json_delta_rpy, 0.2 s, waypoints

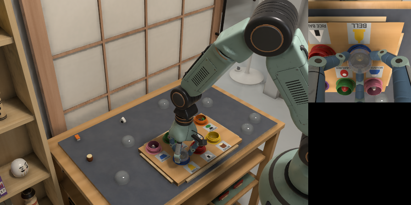R 138 -364 55, 1 -1 -100, 87 -49 1, 43, tips 0 -30 145, 27 15 144, -24 14 145. Base. Camera 727 209 861, -51 -63 -58, -78 63 0

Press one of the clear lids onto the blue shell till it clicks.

{"arm": {"position": {"x": 0.0, "y": 0.0, "z": -4.2}, "rotation": {"roll": 0.3, "pitch": 0.1, "yaw": 0.1}, "grip": 0.20, "thumb": {"thumb_x": 0.0, "thumb_y": 30.0, "thumb_z": -14.2}, "index": {"index_x": -36.0, "index_y": -20.5, "index_z": -21.6}, "middle": {"middle_x": 36.2, "middle_y": -20.7, "middle_z": -23.4}}, "base": {"forward": 0.4, "left": 0.0, "turn_left": 0.0}}
